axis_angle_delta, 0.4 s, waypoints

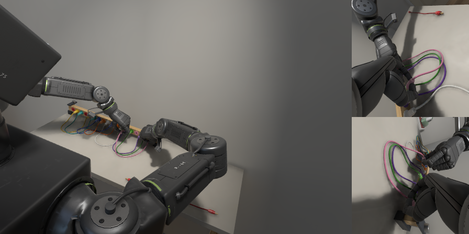R 640 -21 31, 49 3 -87, 0 100 3, 0, tips 15 31 91, 16 43 92, 5 36 59, -8 34 52, -18 33 48. L 603 94 52, 23 0 -97, -3 100 0, 2, tips 14 -27 91, 16 -47 91, 6 -38 55, -8 -35 49, -18 -34 45. Base. Camera -112 -333 647, 84 23 -50, 35 -92 16

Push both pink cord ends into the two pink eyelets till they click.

right position: -0.1 -0.1 0.0; rotation: 0.21 -0.57 -0.80 0.4; thumb: 0.0 0.0 -0.1; index: 0.0 0.3 -0.1; middle: 0.0 0.0 0.1; ring: 0.0 0.1 0.0; little: 0.0 0.1 0.0
left position: 0.2 0.0 -0.2; rotation: -0.04 1.00 -0.03 0.1; gripper: 0.0; thumb: 0.0 -0.3 -0.1; index: 0.1 0.4 -0.2; middle: 0.0 0.0 0.0; ring: 0.0 -0.1 -0.1; little: 0.0 0.0 0.0
base: 0.0 0.0 0.0
